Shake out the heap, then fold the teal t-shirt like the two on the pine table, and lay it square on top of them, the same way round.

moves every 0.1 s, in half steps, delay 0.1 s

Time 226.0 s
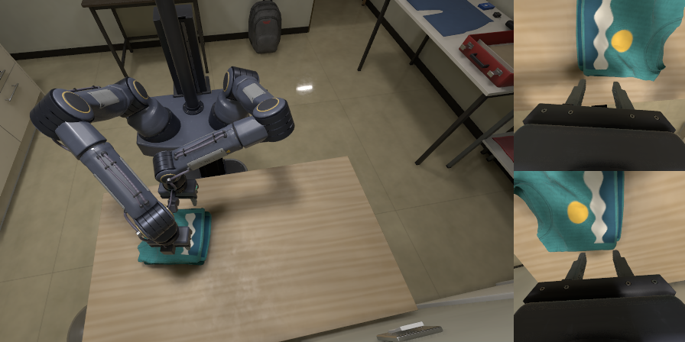C559 R439706301499600500600501501050e391608349 L439706339500600500400500499050e510624362

R500530504 L498530500
R500534504500502500500 L500534500
R502536504 L500536500
R502536504 L500536500
R500536504498500498500 L500538502
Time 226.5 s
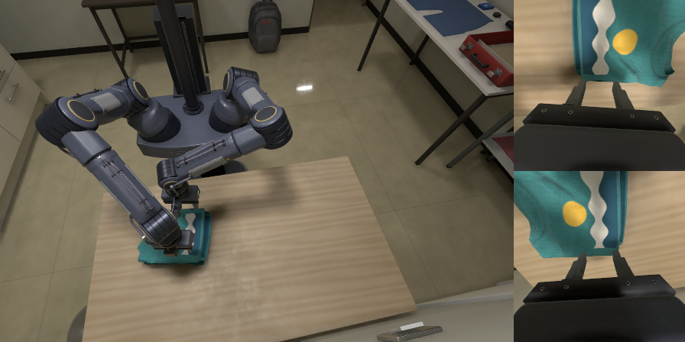C559 R439715301499600500600501500050e392612346 L439715338500600500400500500050e509629360

R500538504 L500536502
R500536502 L500536502e501524492
R500536500 L500536502e501526492
R500532502 L500534502e497526492
R500526502 L500528502
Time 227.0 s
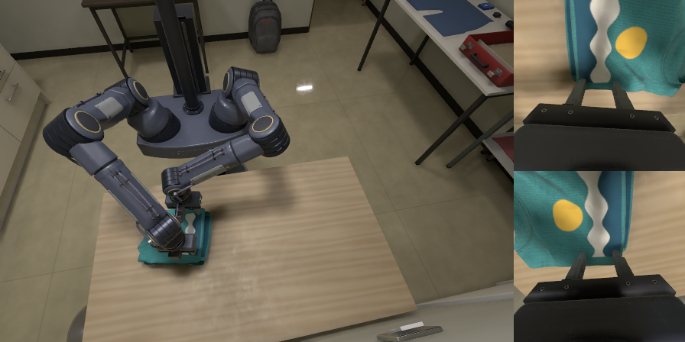C559 R439726302500600500600500500050e394618343 L439726338500600500400500500050e508636357

R500520502 L500520502
R500514502 L500512502
L500506502
R500500502
hold
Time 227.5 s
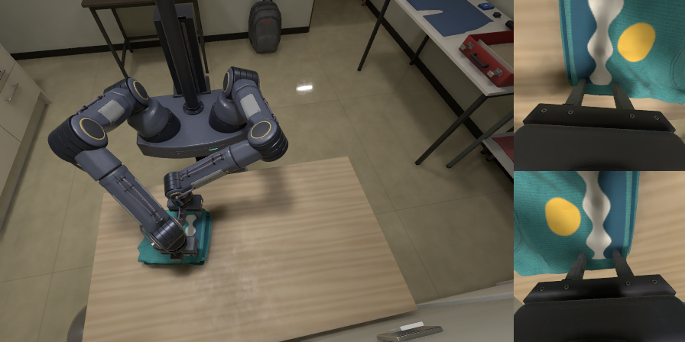C559 R439730302500600500600500500050e395620342 L439731338500600500400500499050e507638357

hold
hold
R500500502
hold
hold
L502502502
hold
L500500502
hold
R500500502
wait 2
R502500502 L502500502
hold
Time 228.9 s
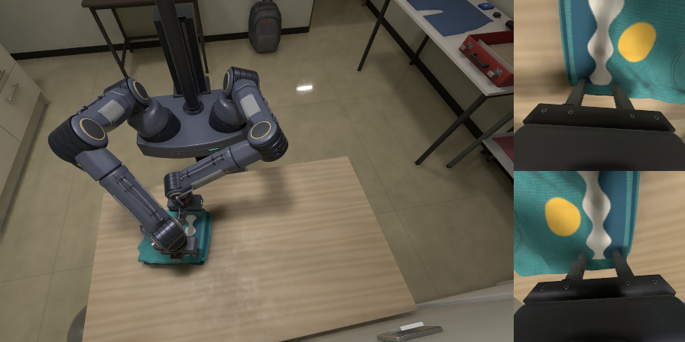C559 R439731302500600500600500500050e395620342 L439731338500600500400500499050e507638357

R504498500 L504500500
R506498501 L506500501
R508500503 L508500503
R510500503 L508500503
R510500501 L508500501
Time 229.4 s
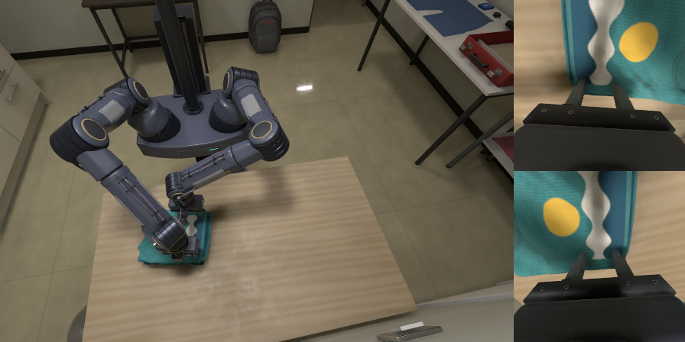C559 R440731302500600500600500500050e396621342 L440731338500600500400500500050e508638357

R508500501 L508500501
R508500503 L508500501
R508500503 L508500501
R508500503 L508500503
R506500503 L508498503
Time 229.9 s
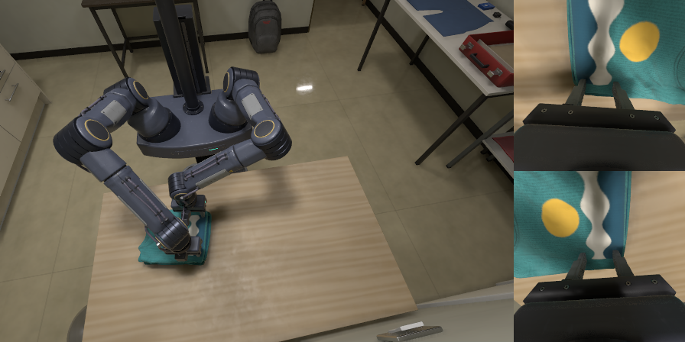C559 R443731302500600500600500500050e397621341 L442731338500600500400500499050e510638357

R506500501
L502500502
R502498502 L502500502
hold
hold
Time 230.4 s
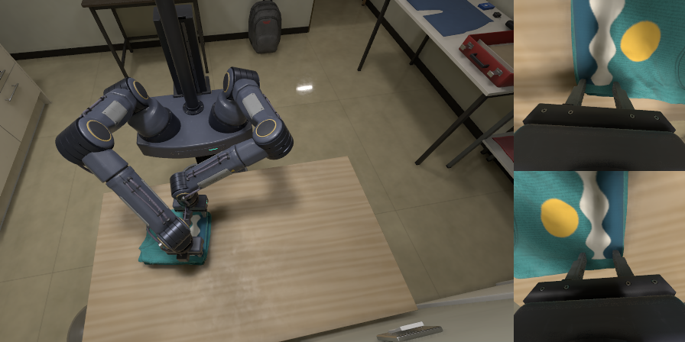C559 R444731302500600500600500500050e398622341 L444731338500600500400500499050e511637358

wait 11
L500500502
R502502502 L500502502
L500504502
R500502502 L500504502
R500502502
R500504502 L502502502
